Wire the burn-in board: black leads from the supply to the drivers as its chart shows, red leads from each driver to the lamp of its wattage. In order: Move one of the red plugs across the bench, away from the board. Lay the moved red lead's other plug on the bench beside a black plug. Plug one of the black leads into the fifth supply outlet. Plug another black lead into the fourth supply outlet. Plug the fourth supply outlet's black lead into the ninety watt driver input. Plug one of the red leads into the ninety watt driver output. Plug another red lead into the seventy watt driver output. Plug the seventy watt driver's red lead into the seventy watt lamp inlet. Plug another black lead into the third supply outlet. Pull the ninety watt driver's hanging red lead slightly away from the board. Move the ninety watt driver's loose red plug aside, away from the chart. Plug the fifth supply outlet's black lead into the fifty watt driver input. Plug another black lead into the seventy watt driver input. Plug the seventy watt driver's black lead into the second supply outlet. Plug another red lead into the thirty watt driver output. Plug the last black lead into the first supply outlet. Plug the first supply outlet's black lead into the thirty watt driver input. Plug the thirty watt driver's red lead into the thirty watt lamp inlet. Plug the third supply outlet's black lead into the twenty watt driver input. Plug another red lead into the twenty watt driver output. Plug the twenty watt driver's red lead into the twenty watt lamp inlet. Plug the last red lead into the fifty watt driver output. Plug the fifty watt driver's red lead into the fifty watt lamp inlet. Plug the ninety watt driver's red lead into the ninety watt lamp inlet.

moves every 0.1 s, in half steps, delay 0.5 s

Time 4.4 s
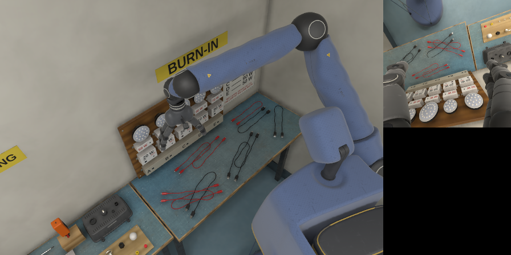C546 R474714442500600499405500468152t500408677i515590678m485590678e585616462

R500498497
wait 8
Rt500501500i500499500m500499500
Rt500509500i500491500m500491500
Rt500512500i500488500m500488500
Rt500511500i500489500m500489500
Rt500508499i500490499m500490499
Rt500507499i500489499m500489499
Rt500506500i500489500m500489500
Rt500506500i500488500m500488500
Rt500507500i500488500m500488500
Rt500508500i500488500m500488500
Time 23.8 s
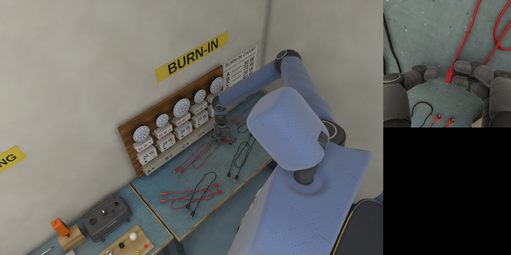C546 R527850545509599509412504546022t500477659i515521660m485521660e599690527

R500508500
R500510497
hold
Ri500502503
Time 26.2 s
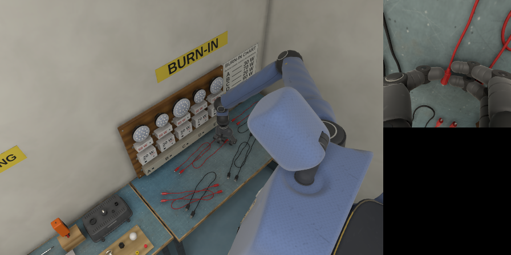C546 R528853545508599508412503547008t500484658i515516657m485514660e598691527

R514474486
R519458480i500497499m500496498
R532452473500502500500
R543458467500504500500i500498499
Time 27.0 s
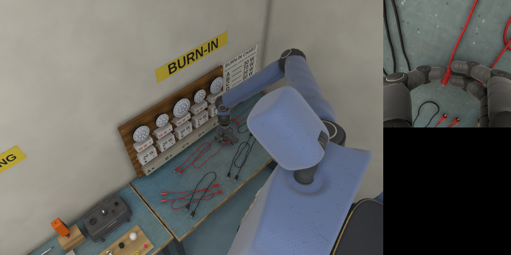C546 R531847542509599509412503546007t500485658i515515659m485514660e606687526

R601498439499510499500
R601500439500510500500
R590506445500508500500t500502499i500499500m500497499
R580514452499506499500
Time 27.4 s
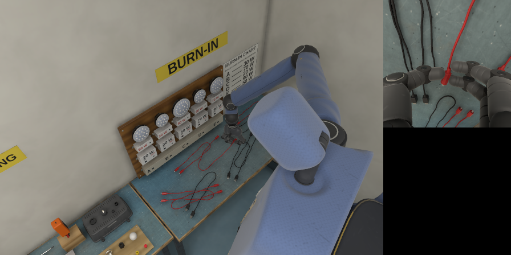C546 R544841534508599509414503551007t500485658i515515659m485514660e622684524

R564524459499506499500
R552534467
R536538474500502500500
R528536483500502500500
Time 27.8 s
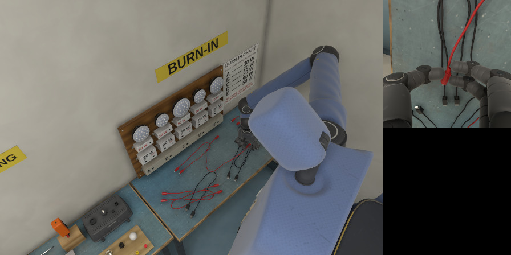C546 R565841522509599508418503557007t500485658i515515659m485514660e640683517

R518526487
R510516490
R506506494
hold
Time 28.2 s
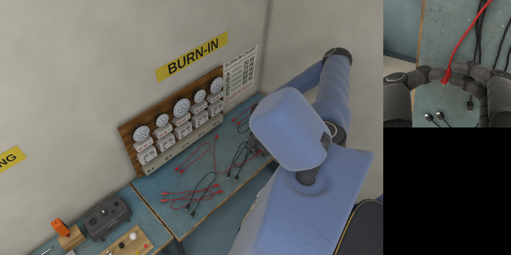C546 R577847514510599507420504559008t500484658i515516660m485514661e646685515

R504504496t500503499m500496498
Ri500497501
hold
Rt500501499i500499501m500499499
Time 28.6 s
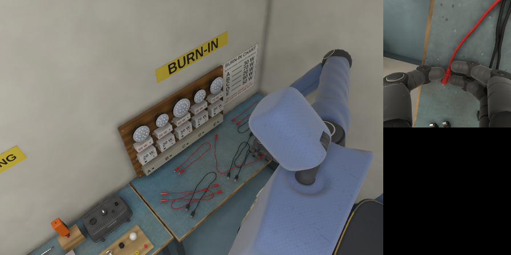C546 R580852512510599507420503560008t500484658i515516658m485514661e646686514

Rt500496500i500503501m500504499
Rt500493501i500505502m500507500
Rt500493501i500506502m500507500
Rt500494501i500506503
Rt500495501i500506504
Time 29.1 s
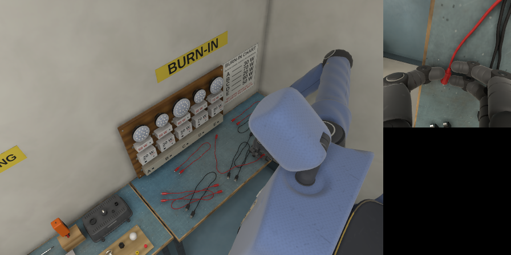C546 R580852512509599507420503560008t500485658i515516658m485514661e647686514

Ri500507504
Ri500507505
R500496497i500508505
R500486497
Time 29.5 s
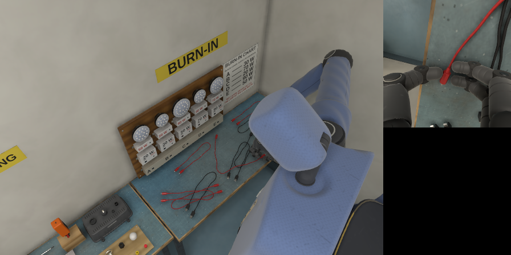C546 R581852512509599507420503560017t500479658i515518657m485520660e647686514

R499468499t500501500i500508505
R499452499
R493450502500498500500i500498499
R482456507500494500500t500501500i500496498
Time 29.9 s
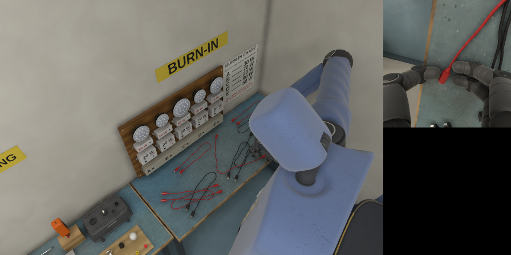C546 R581852512509599507420503560023t500475659i515519658m485521660e647686514

R464466520500490500500i500495497
R445472533501486499500
R431480542501480499500
R420484545500474500500e438504527
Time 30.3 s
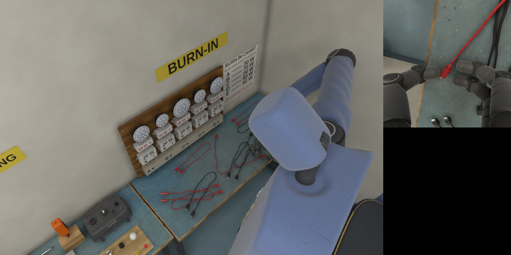C546 R581846512510599507420503560026t500476659i515527663m485521660e651683512

R417488548500470500500e434502528
R419490549500468500500e433502527
R422492547501468499500
R424492547501468499500
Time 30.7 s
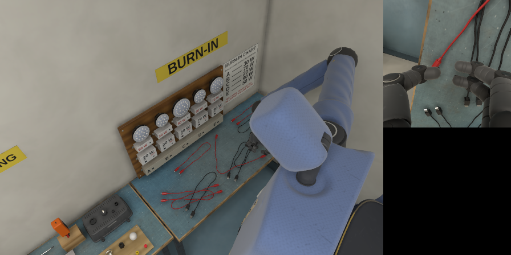C546 R572839518509599508415503553023t500477659i515522660m485521660e646683515

R423492545500468500500
R424494547501468501500
R422494547501468501500e434502517
R420494548501468501500e428498517
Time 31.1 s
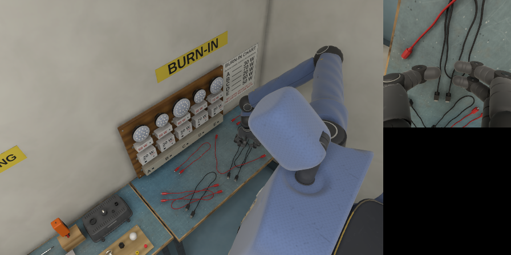C546 R556838529507599509406504533022t500477659i515522660m485521660e632684520

R419496549501470501500
R423500548503472500500
R429504542501476499500
R437510536500482500500
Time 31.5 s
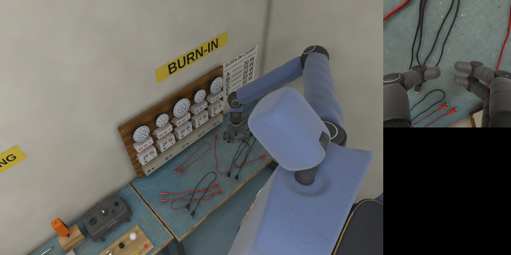C546 R540837539505599511401503511022t500477659i515522660m485521660e619685524

R452516526501488501500
R468520519501492501500e453514502
R483518509
R493514502501498501500
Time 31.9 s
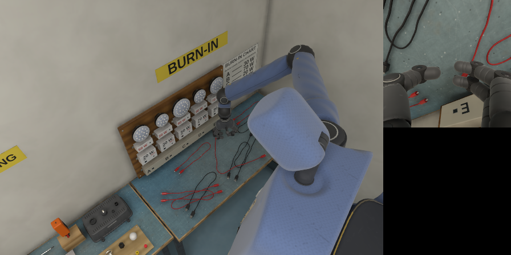C546 R521838551502599512401504487022t500477659i515522660m485521660e604685527

R501506499
hold
hold
hold
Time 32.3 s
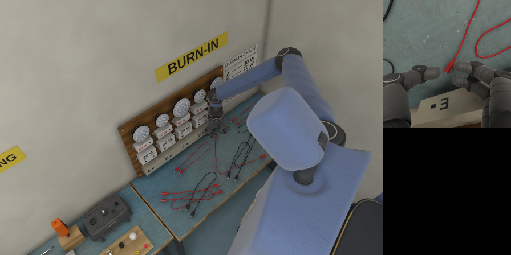C546 R514842555501599511402503481022t500477659i515522660m485521660e595688527

R501514496501482499500
R501532496501468499500
R501538496500474500500
R500532497
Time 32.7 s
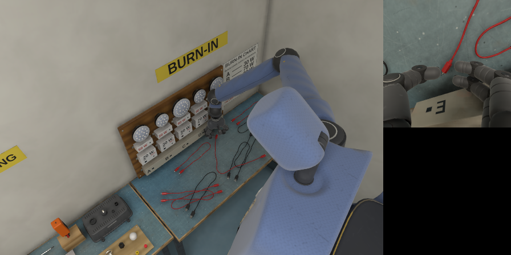C546 R513844556501599512402503481022t500477659i515522660m485521660e595688527

R501524496501498501500
R501518496
hold
R506510497i500502504
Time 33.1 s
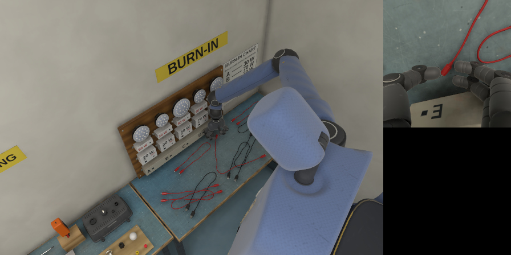C546 R513849555500599512406504466022t500477659i515522660m485521660e593691527

Ri500503506
Ri500504507
hold
R507502498i500505508
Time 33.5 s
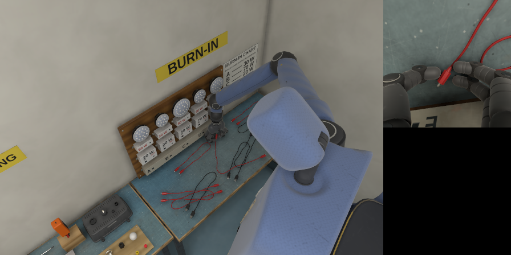C546 R513852555499599512406503465021t500477659i515519656m485521660e592693527

R506496500i500506508
R501498501i500506508
R500502503i500506507
R500510503i500506506
R500516503i500507506e482510499
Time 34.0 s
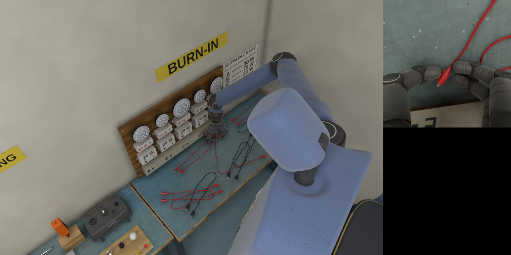C546 R513852555498599512406503465021t500477659i515519657m485521660e593693527

hold
Ri500509507
R504512504i500510508
Ri500511509
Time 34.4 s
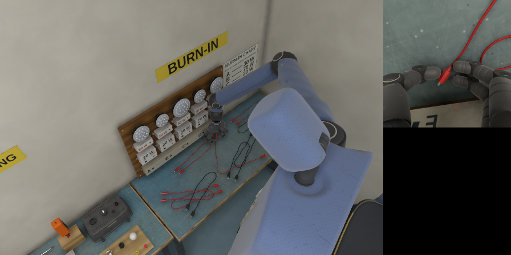C546 R513851556499599512406503465021t500477659i515520660m485521660e593692527

Rt500505500i500502506m500495500
R504504501t500506500i500498504
R504500501i500502503m500495500
R506506503t500504500m500495500
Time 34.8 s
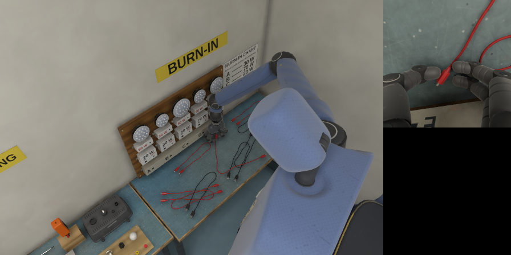C546 R512852555498599511406503465021t500477659i515518658m485521660e591692527

R504512501t500499500i500502502m500499500
Rt500500499i500499502m500499499
R506508500t500502498i500498502m500498498
Rt500504498i500498503m500497498
